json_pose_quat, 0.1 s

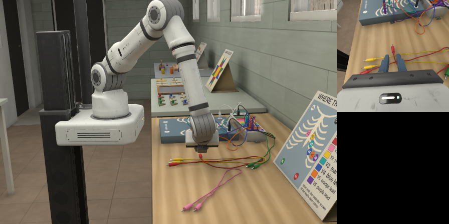R 421 -148 860, -2 79 -62, 100 3 0, 21. Base. Camera 410 -1461 1312, -8 97 -23, 100 7 -3
{"arm": {"position": [0.421, -0.148, 0.860], "rotation": [0.315, -0.625, -0.645, -0.305], "gripper": 0.021}, "base": [0.000, 0.000, 0.000]}

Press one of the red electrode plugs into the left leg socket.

{"arm": {"position": [0.421, -0.147, 0.854], "rotation": [0.314, -0.626, -0.645, -0.305]}}
